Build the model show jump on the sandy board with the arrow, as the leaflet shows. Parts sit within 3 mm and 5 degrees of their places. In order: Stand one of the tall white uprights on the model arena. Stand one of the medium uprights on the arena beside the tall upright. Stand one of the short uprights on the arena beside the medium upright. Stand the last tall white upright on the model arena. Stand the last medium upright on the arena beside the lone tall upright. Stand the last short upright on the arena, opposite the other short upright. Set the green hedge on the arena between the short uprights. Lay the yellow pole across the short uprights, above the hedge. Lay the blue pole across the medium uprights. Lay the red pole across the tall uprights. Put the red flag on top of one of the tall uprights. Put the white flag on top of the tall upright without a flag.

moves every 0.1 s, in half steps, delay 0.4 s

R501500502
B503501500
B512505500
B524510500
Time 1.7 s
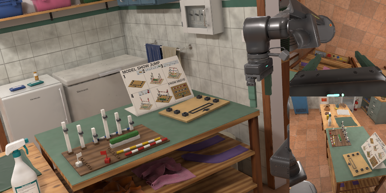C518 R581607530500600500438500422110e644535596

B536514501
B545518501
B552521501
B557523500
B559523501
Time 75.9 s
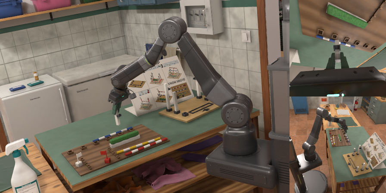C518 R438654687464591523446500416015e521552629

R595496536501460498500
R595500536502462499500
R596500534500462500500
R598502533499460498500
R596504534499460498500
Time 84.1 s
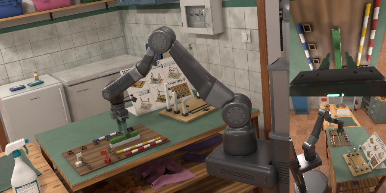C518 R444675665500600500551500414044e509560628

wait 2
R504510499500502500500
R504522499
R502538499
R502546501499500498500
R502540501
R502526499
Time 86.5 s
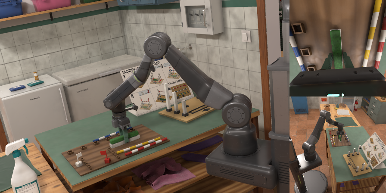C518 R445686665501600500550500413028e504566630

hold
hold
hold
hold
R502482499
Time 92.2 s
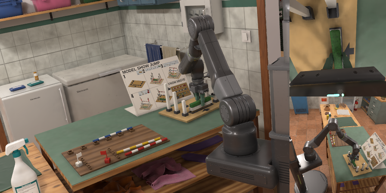C518 R551681742500600499560500420027e556560674

R499504498
R499500498500500500500
hold
hold
R499502498500500500513
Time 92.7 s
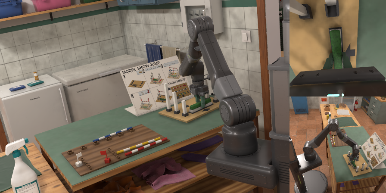C518 R551684742500600500561500420027e555561675

hold
hold
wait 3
R501496496
hold
hold
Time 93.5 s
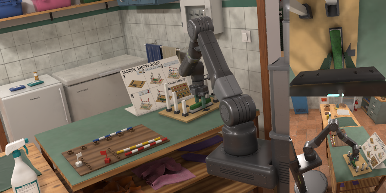C518 R551685742500600499561500421040e555562676

hold
R499480498
R498460494500500500497
R492442479
R485436461
R473446433500502500497
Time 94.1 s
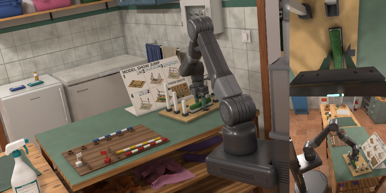C518 R551685742500600499561500420040e555562675

R463462410500506500494
R455472402
R452474401500504500497
R450478402500506500500
R447478405
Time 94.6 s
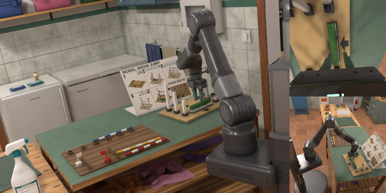C518 R548671734500600500560500420035e556553664

R443482406498504501500
R441484406498506501497
R436488410
R433492413499504502500
R428496418499506502500
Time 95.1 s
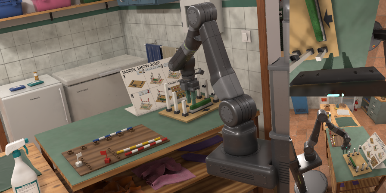C518 R535665708500600500556500417028e555543643

R425500421500506500500
R419502424500504500500
R416506427498504501500
R413510432499506502500
R410514435499506502500
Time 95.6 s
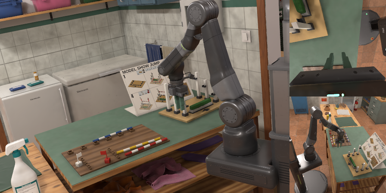C518 R518662684500600500552500415025e554539628

R407516440
R406518443500504500500
R405520447500506500500
R403524450499506502500
R407530455499504502500
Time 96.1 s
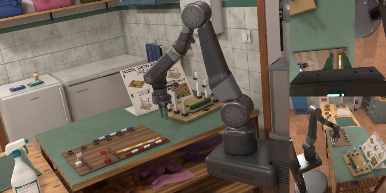C518 R496664665500600500548500412025e545540622

R417536460499504502500
R443538474
R472534487
R491520496
R500506500
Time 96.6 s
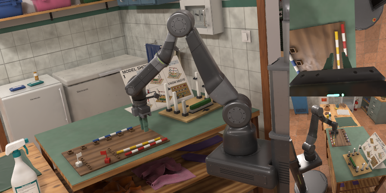C518 R470671650500600500544500410025e528546619

R504500501500500500500
hold
R502500499500500500503
R504510501
R505522505500502500504
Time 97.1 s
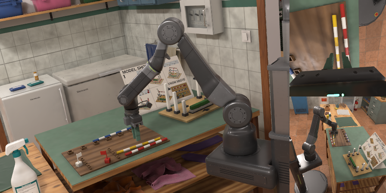C518 R462678646500600500543500410025e519551619

R505534505
R505540503
R504534501
R502522499
R502510499
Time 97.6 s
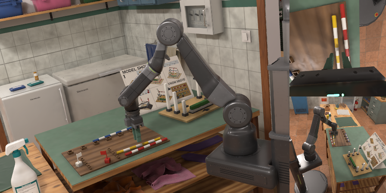C518 R463680647500600500543500410029e518552619

hold
hold
R502498499500500500471
hold
hold
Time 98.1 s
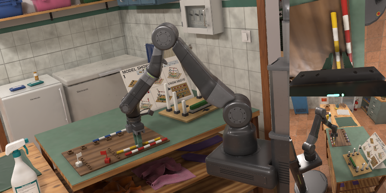C518 R463688647500600500542500409029e513556620

hold
hold
hold
hold
hold
hold
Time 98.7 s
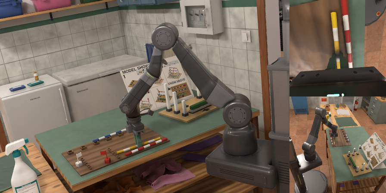C518 R463688647500600500542500409012e513556620

R504498501
hold
R504498501
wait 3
R502482501
R505462503
R519444518
R537438536500498500500
R551438552500496500500
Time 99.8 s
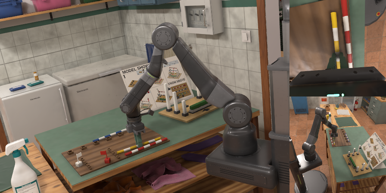C518 R463688647500600500542500409012e513556620

R560440562502496499500
R566444567502496499500
R568448567500496500500
R568454569500494500500
R569458570
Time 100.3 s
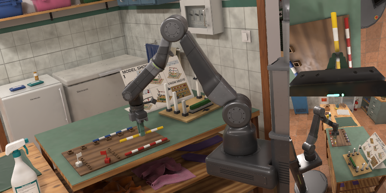C518 R470674654500600499544500410012e525549622

R571462572502496499500
R571466572502494499500
R572474574
R572482576499496498500
R574490575499494498500
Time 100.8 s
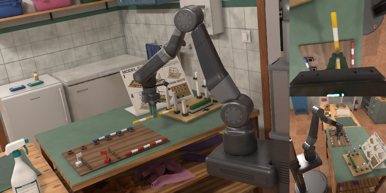C518 R485662671499600500547500412012e540542626

R575496577502494499500
R575498577502496499500
R574498575502496499500
R574498575502494499500
R574500575500494500500
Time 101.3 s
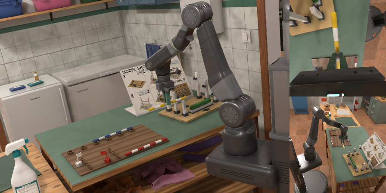C518 R506655694500600499552500414012e549541633

R574500575500496500500
R574500575501496498500
R574498575502494499500
R572500576502494499500
R571506572502496499500
